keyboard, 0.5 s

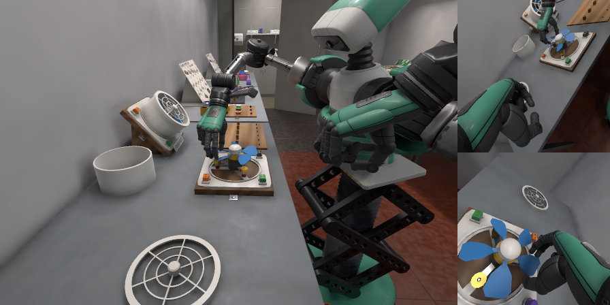R -40 308 651, 0 100 -1, -35 -1 -94, 44, tips 15 17 124, 24 76 125, 7 76 125, -10 40 66, -21 39 59. L 183 189 320, 0 100 0, 87 0 -49, 4, tips 17 -33 106, 18 -60 108, 7 -43 74, -10 -40 66, -21 -39 60. Camera 1237, -1 43 90, 100 1 0

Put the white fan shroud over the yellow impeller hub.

R> r15 w3 e3
